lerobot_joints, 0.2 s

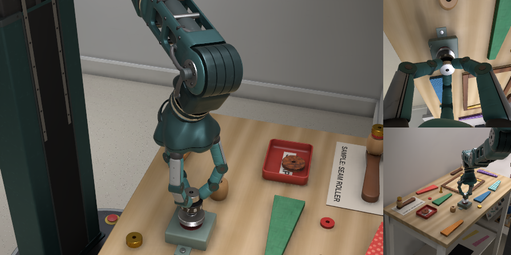R joints 33 50 28 -6 -111 -11, 484 -277 88, 10 -5 -99, 92 -39 11, 20, tips 0 -18 150, 15 9 151, -17 10 152. Torso joints 835. Base. Camera 853 -910 707, -42 72 -56, 86 50 0
{"j1.pos": 33.4, "j2.pos": 49.8, "j3.pos": 28.1, "j4.pos": -6.4, "j5.pos": -110.7, "j6.pos": -10.8, "grip.pos": 13, "thumb_x.pos": 0.0, "thumb_y.pos": -17.8, "thumb_z.pos": 150.5, "index_x.pos": 15.0, "index_y.pos": 8.6, "index_z.pos": 151.5, "middle_x.pos": -16.6, "middle_y.pos": 9.6, "middle_z.pos": 151.9, "t1.pos": 834.5, "forward.pos": 0.0, "left.pos": 0.0, "turn_left.pos": 0.0}

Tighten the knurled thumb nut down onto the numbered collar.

{"j1.pos": 36.2, "j2.pos": 47.9, "j3.pos": 32.6, "j4.pos": 10.6, "j5.pos": -112.1, "j6.pos": 18.9, "grip.pos": 3, "thumb_x.pos": 0.0, "thumb_y.pos": 6.9, "thumb_z.pos": 135.8, "index_x.pos": -17.6, "index_y.pos": -10.5, "index_z.pos": 125.4, "middle_x.pos": 17.3, "middle_y.pos": -10.4, "middle_z.pos": 125.3, "t1.pos": 834.6, "forward.pos": 0.0, "left.pos": 0.0, "turn_left.pos": 0.0}
